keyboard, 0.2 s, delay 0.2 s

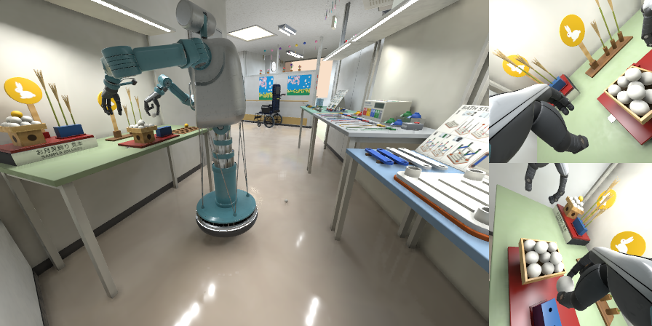R -605 115 1210, 0 100 0, -95 1 -31, 18, tips 15 24 124, 15 70 125, 7 44 63. L -685 83 966, 0 100 1, 93 0 -36, 56, tips 15 -11 124, 21 -82 125, 4 -82 125. Base. Camera 1036, -1 37 93, 100 1 0

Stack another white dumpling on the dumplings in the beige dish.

R> a6 f8 s24 q2 x15
